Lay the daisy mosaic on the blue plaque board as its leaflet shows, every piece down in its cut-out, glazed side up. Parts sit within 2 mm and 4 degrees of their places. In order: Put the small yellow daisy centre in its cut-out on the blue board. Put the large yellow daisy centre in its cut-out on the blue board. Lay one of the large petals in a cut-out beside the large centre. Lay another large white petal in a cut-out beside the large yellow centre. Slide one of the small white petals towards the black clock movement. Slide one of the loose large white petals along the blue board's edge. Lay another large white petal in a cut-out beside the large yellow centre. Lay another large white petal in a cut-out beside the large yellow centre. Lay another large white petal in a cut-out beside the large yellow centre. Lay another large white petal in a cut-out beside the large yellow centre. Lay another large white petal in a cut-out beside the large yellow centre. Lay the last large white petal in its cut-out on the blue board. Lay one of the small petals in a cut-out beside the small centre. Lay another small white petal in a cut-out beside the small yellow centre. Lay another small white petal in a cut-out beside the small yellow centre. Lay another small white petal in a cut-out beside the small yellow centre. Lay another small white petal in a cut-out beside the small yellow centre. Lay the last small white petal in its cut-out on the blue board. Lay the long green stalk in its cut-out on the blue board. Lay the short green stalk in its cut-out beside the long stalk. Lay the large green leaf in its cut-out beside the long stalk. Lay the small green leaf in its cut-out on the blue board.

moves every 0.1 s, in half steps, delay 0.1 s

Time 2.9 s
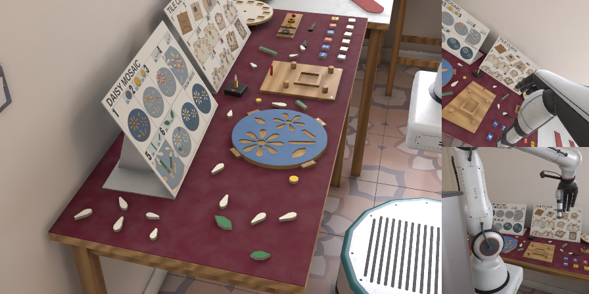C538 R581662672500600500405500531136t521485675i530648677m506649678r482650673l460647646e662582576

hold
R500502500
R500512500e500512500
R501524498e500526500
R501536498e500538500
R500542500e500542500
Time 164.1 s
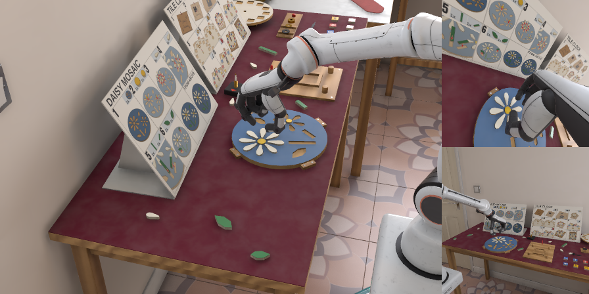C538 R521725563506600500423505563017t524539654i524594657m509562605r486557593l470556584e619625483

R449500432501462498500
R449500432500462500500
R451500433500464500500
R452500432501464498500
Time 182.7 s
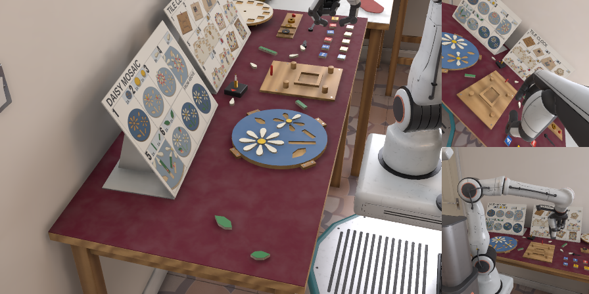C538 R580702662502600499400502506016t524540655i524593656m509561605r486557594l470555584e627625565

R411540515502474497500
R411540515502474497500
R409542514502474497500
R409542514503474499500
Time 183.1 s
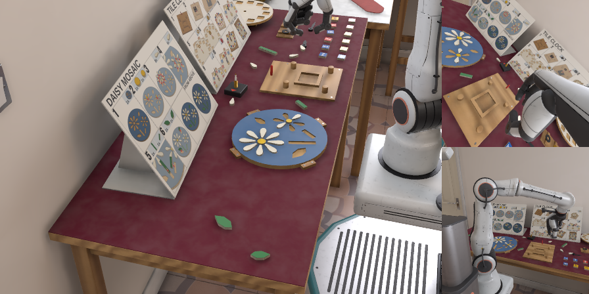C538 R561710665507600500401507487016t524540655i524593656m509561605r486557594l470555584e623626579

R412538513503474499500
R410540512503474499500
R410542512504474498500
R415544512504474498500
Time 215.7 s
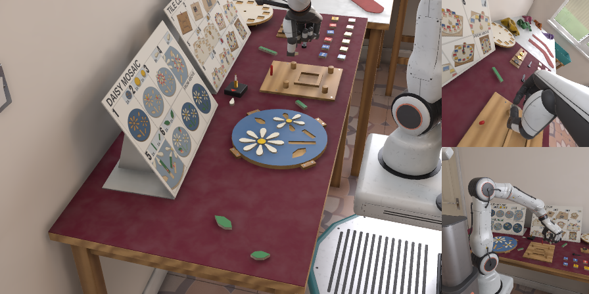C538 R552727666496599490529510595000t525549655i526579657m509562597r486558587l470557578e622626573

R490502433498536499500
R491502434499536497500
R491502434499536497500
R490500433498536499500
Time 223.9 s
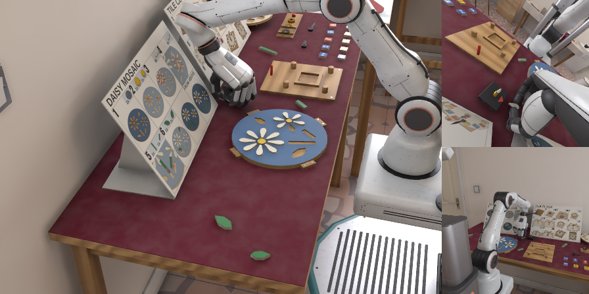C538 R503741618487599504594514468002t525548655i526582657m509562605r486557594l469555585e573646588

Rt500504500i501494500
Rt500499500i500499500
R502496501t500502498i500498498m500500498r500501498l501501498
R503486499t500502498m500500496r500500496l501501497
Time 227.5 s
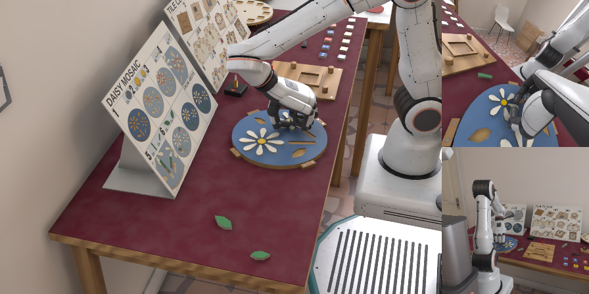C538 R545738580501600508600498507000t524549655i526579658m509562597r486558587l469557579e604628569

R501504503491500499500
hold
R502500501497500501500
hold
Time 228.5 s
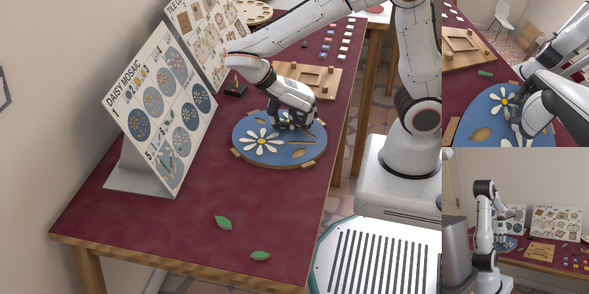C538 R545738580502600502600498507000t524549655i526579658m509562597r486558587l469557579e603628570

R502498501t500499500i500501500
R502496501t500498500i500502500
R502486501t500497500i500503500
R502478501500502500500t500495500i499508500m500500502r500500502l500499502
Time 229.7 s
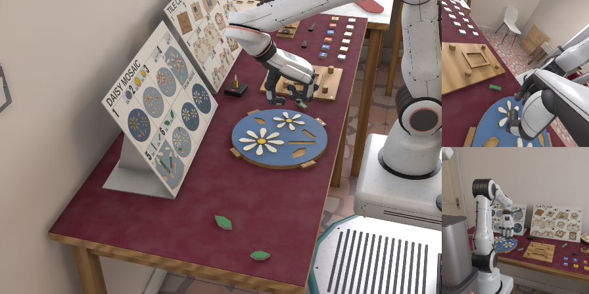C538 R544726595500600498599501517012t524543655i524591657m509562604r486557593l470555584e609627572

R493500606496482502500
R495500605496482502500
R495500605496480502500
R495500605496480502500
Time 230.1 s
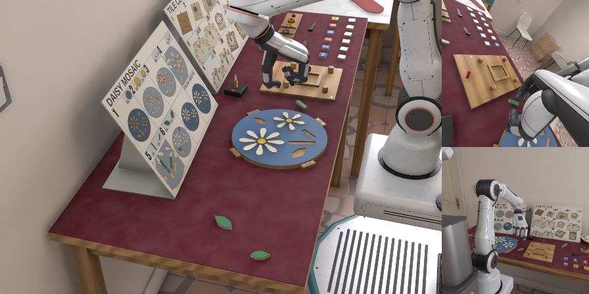C538 R542725617499600492595504530012t524543655i525591657m509561605r486557594l469555585e606628576

R493500606496480502500
R492500605498482503500
R493500604498482503500
R493500604497480501500
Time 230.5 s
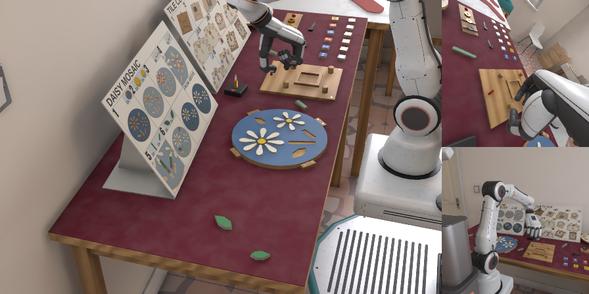C538 R540725639499599487590507543012t524543655i525591657m509561605r486557594l469555585e601630583

R493500606497480501500
R492502605496482502500
R492500605496482502500
R493500604496480502500
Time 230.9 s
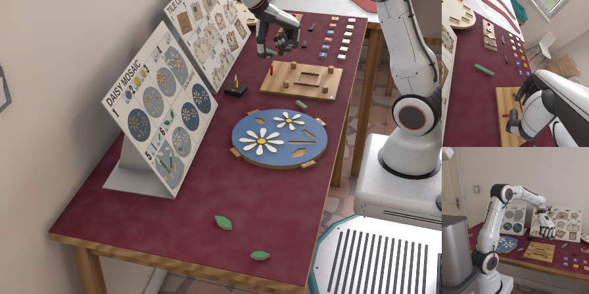C538 R538725662501598482583509554012t524543655i525591657m509561605r486557594l469555585e595634592

R493502604496480502500
R494508602497482501500
R492520594497484501500
R494532580499486502500
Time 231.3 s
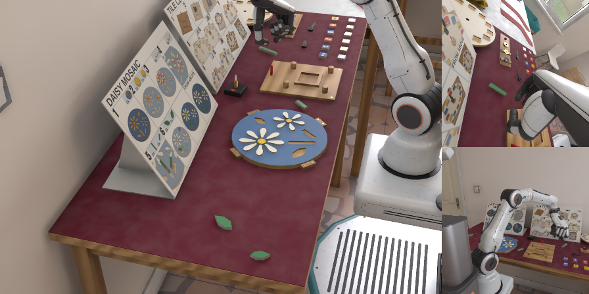C538 R537726684504597477575513565012t524543655i525591657m509561605r486557594l469555585e588642604

R496540555499490502500
R498544532502494501500
R498536513503496502500
R499524504
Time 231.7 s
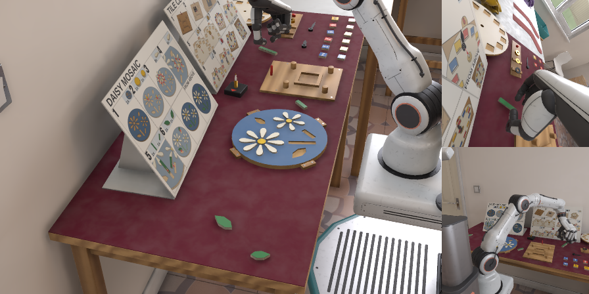C538 R536734697506597475570514570012t524543655i525591657m509561605r486557594l469555585e584649613

R500510500
hold
hold
hold
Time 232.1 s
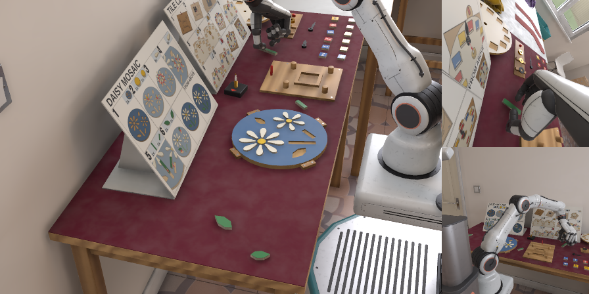C538 R536738697505597476569514571012t524543655i525591657m509561605r486557594l469555585e584650613

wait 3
R502498497
hold
R499498497
hold
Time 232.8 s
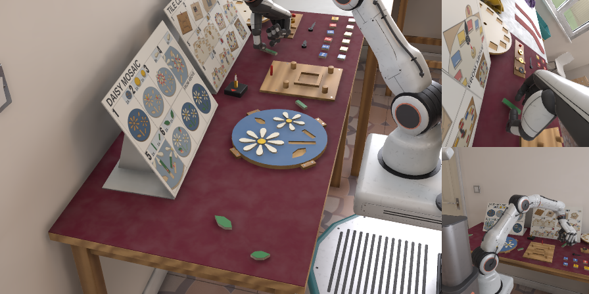C538 R536738697505597476569514571012t524543655i525591657m509561605r486557594l469555585e584649613

hold
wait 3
R501504498t500505500i501494500
R501512498
R501512498
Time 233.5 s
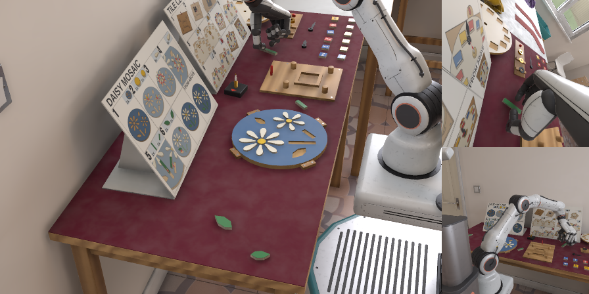C538 R535738697505597476569514571008t524545655i525588657m509561605r486557594l469555585e584650613

R501508498t500503500i500494500
Ri500494500
Rt500502500i500494500
Rt500503500i501494500
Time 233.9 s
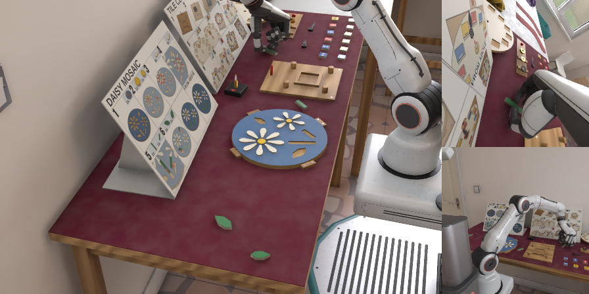C538 R535740697505597476569514571001t524549655i525582657m509561605r486557594l469555585e583650613

Rt500504499i501494499
Rt500504500i501494499
Rt500501499i500498498
Rt500502498i500497497m500500497r500501497l501501497
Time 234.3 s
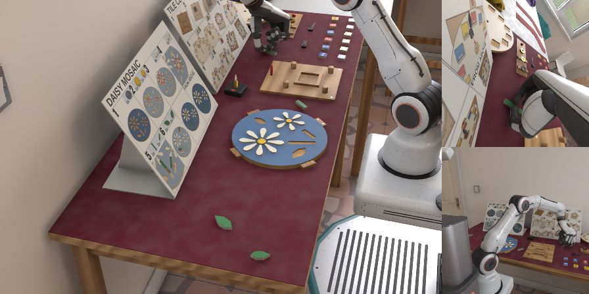C538 R535740697505597476569514571000t524551655i526578658m509561605r486557594l469555585e583650613

R501498498m500500496r500500496l501501496
R501484498i501497499m500500495r500500496
R502468497t501503499m500500496r500500496l500501497
R504448483500498500500
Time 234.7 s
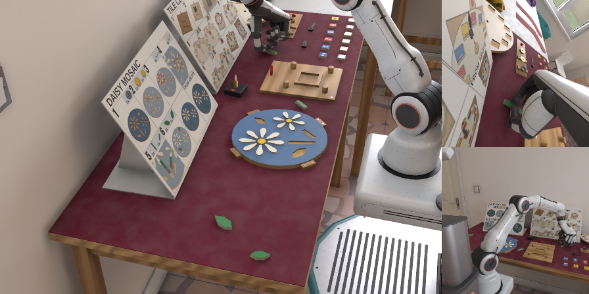C538 R535739697505597476569514571000t524550655i526577657m509562601r486557590l470556581e584650613

R503436466500496500500i500498499m500501497r499501497l500501498
R506440437501492498500
R510458410502488497500
R510476396502486497500
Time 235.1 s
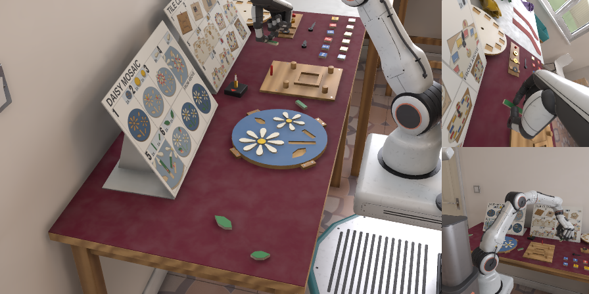C538 R536728690506597476567514573000t524550655i526577657m509563597r486558587l469557578e588643606

R510488391501484498500
R512496390499484497500
R512498390501484496500
R510498391501486496500
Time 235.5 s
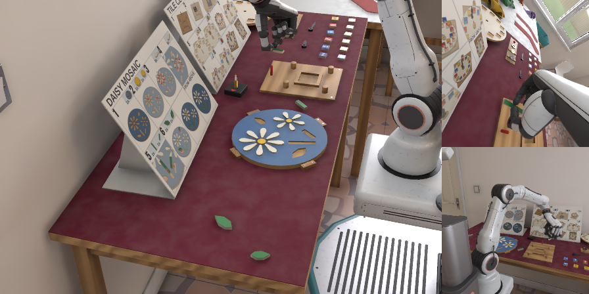C538 R539725667510597480558511581000t524550655i526577657m509563597r486558587l469557578e598633590

R512498392501486498500
R512500392501484498500
R512500392499484497500
R510500391499486497500
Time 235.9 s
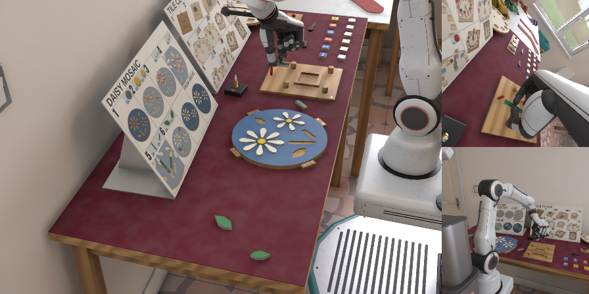C538 R541725644513598484548508587000t524550655i526577657m509563597r486558587l469557578e609627578

R510498391499486497500
R512498390498486499500
R510500391498486499500
R510500391499484497500
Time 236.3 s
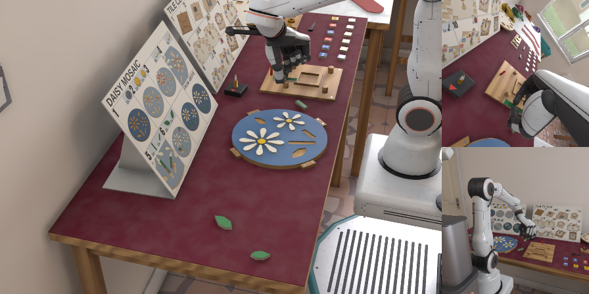C538 R544724621516598488538505592000t524550655i526577657m509563597r486558587l469557578e620626571

R510500391499484497500
R510500391498484499500
R510500391498486499500
R510500391498486499500
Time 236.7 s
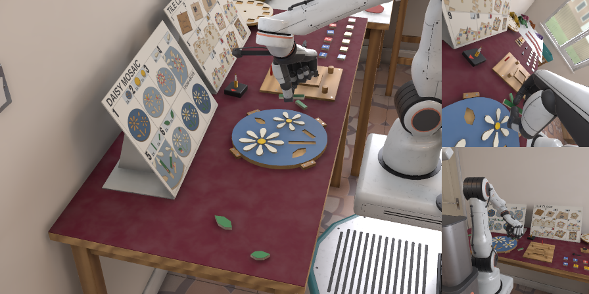C538 R547725598518598493527502596000t524550655i526577657m509563597r486558587l469557578e628625569

R511504394497486498500
R509512400497486498500
R509522407498488499500
R507534432498492499500
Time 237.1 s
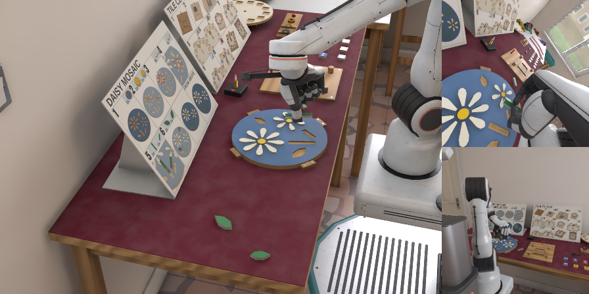C538 R549726575520598497516500599000t524550655i526577657m509563597r486558587l469557578e629625570

R506540456497494498500
R503534478
R500524493
R498512499
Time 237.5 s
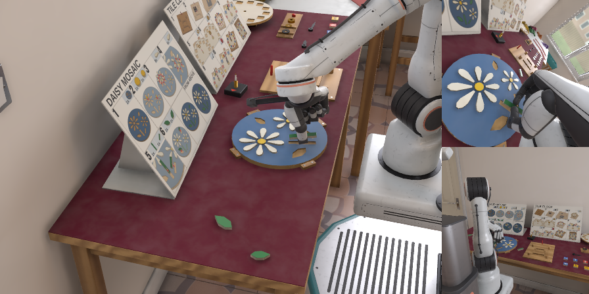C538 R551733564521598498511499599000t524550655i526577657m509563597r486558587l469557578e625625568

hold
hold
hold
hold
R502500501
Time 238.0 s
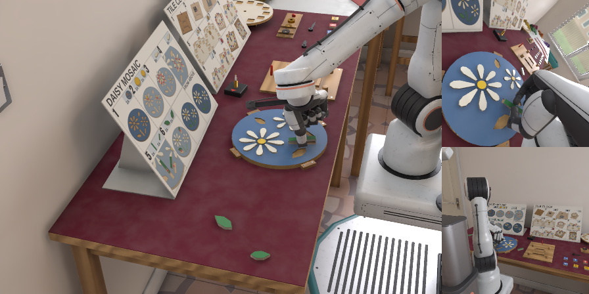C538 R550735564521598497511501599000t524550655i526577657m509563597r486558587l469557578e624625568

hold
R502502504
hold
R501500503
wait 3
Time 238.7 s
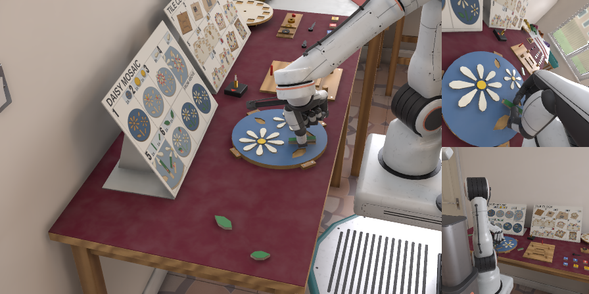C538 R551735564521598497511501599000t524550655i526577657m509563597r486558587l469557578e624625568

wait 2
R502500501500502507500
R503502502498504513500
R504502505498504518500
R504504505499504516500
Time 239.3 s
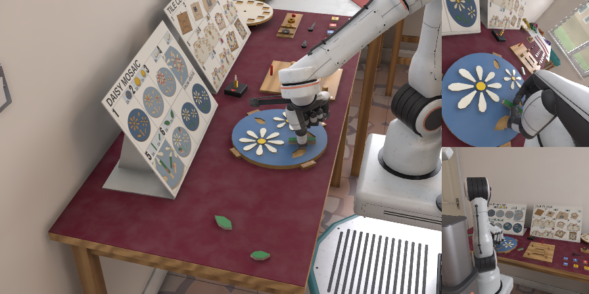C538 R550736565515599496513502599000t524550655i526577657m509563597r486558587l469557578e627625569

hold
R502502501
R501504503
R502506501
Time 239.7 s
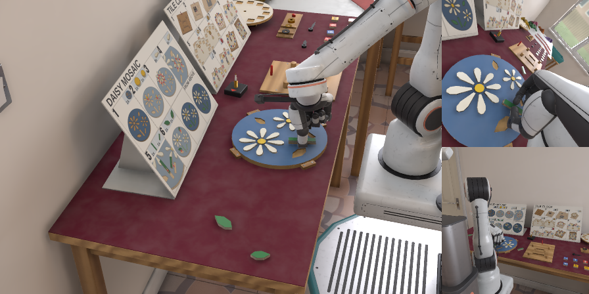C538 R550737565509600496514503599000t524550655i526577657m509563597r486558587l469557578e630625571

hold
R501500498498500499500
R501502498498500496500
R500504500
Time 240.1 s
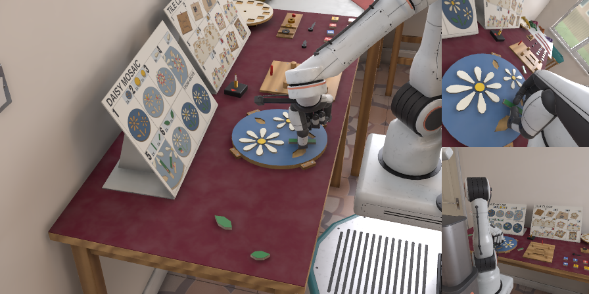C538 R551737565510599495514504599000t524550655i526577657m509563597r486558587l469557578e630625570

R499502502499500497500
hold
hold
hold
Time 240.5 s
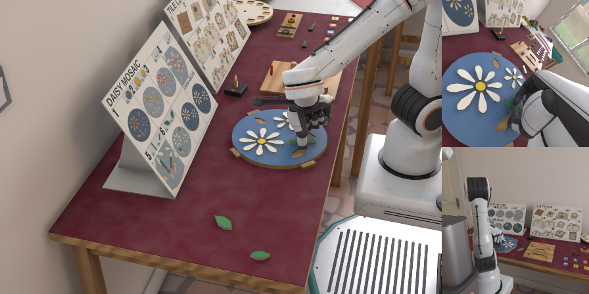C538 R551738565512599495514504599000t524550655i526578657m509563597r486558587l469557578e628625570

hold
R501500503500498500500t500502499i500499499
Rt500501500i500499500
R502498501t500499500i500501500
R502496501500502500500t500498500i500502500
R500488500t500497500i500503500
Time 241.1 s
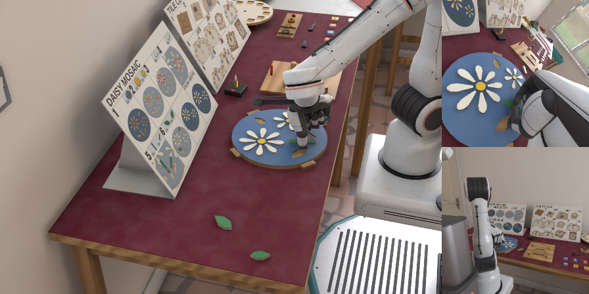C538 R551738565512599495513504599000t524550655i526578657m509563597r486558587l469557578e629625570

R500478500t500493500i499509500m500500503r500500503l500499502
R502472501t500489501i498514500l501498504
R498470506500498500500t500493500m500500503l501498504
R485462519500490500500t500497499i499506499m500500503r500500503l501499503
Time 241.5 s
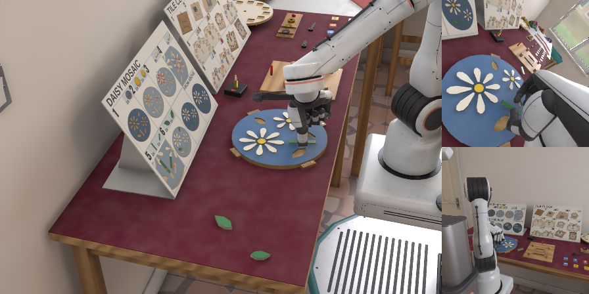C538 R551734565512599495514504599010t524543655i525587657m509563599r486558589l469556580e630625571

R471458536502482501500t500501499m500499505r500500503l500500503
R457466553502474501500m500499505r500500503
R446476562501468503500m500500503
R443484567502466504500r500499501
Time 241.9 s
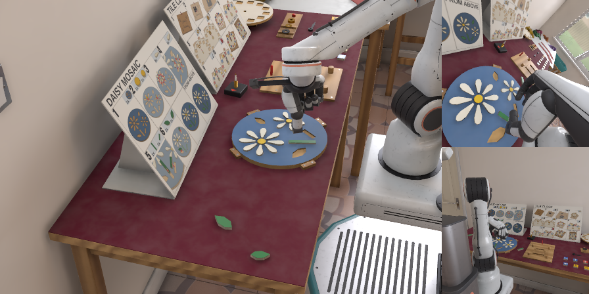C538 R545726572512599496502504600015t524540655i524593656m509562604r486558592l469555584e634626571

R444486569502466504500l501500500
R446488570501466506500
R452488571503464507500
R460486574503464507500
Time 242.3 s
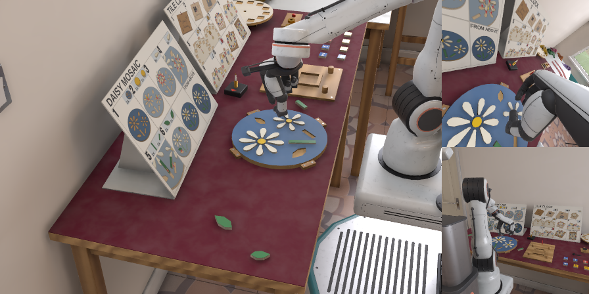C538 R532723586511599498476505597015t524541655i524593656m509562605r486557593l470556585e635626570

R467486574502466508500
R475486577502466508500
R481488579502464508500
R487488580500464507500
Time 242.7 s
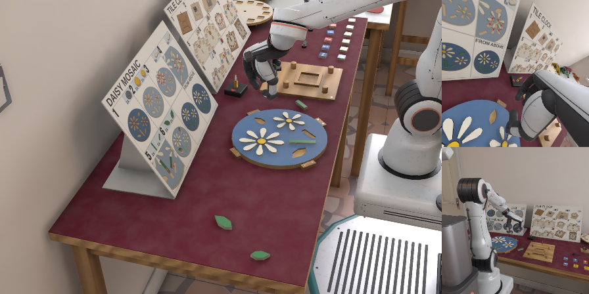C538 R524721603509600500451504587015t524541655i524593656m509562605r486557593l470556585e638626568

R493488582500466507500
R499486584503468507500
R504488580503470507500
R508488578501470506500
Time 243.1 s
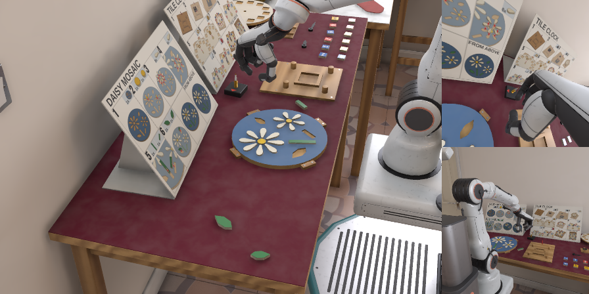C538 R522718620506600501430503571015t524541655i524593656m509562605r486557593l470556585e638626564

R510490574499472504500
R511490570499474504500
R511490570499476504500
R510488572499474504500
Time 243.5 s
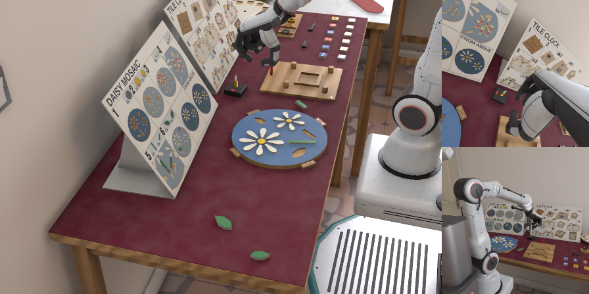C538 R523716636503600501416502554015t524541655i524593656m509562605r486557593l470556585e633626564

R511490573499472504500
R513492574501472503500
R512492568499476502500
R508492556499478502500
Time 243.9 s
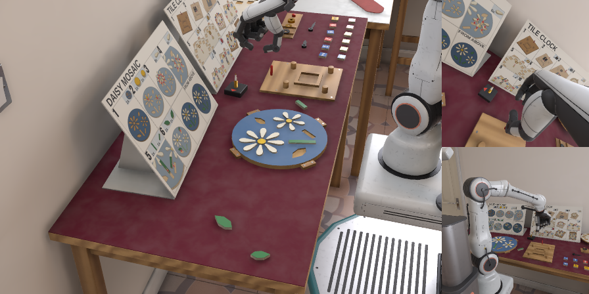C538 R525714652501600501407500536015t524541655i524593656m509562605r486557593l470556585e625625570

R506494541499484502500
R505496528500490500500
R504498515
hold
